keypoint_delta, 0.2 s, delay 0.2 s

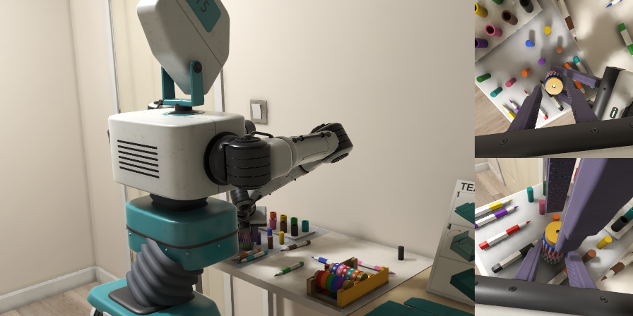R 6 577 1589, 3 70 71, 100 0 -5, 41. L 6 495 1591, -1 100 0, 29 0 -96, 48. Base. Camera 618, -1 20 98, 100 4 0

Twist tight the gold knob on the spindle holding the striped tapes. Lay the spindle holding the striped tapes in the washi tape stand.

R500500500506500500494500500 L500451500501500500501500500 B500500500
